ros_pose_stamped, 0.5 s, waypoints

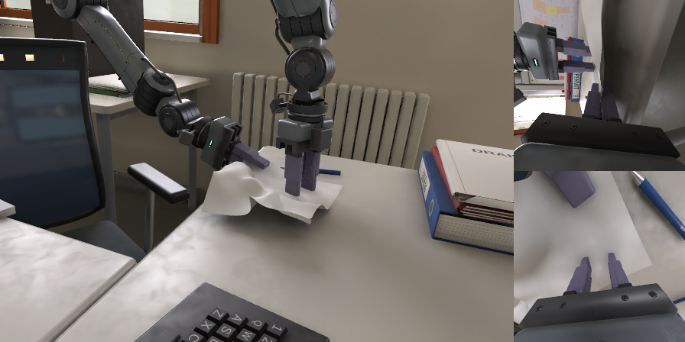R 537 -194 17, 2 -4 -100, 86 50 0, 33. L 481 -106 20, 74 -59 -31, -24 20 -95, 6. Base. Camera 304 -808 291, 22 91 -36, 98 -21 7
right_pose: {position: {x: 0.5368, y: -0.1944, z: 0.0169}, orientation: {x: 0.497, y: 0.867, z: -0.013, w: 0.022}}
right_gripper: {position: 0.0328}
left_pose: {position: {x: 0.4805, y: -0.1060, z: 0.0202}, orientation: {x: -0.352, y: 0.730, z: -0.527, w: 0.256}}
left_gripper: {position: 0.0062}
base: {forward: 0.0000, left: 0.0000, turn_left: 0.000}

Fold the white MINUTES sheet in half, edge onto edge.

right_pose: {position: {x: 0.5542, y: -0.2233, z: 0.0106}, orientation: {x: 0.497, y: 0.867, z: -0.015, w: 0.023}}
right_gripper: {position: 0.0723}
left_pose: {position: {x: 0.4809, y: -0.1056, z: 0.0204}, orientation: {x: -0.351, y: 0.730, z: -0.527, w: 0.256}}
left_gripper: {position: 0.0000}
base: {forward: -0.0001, left: 0.0001, turn_left: 0.000}
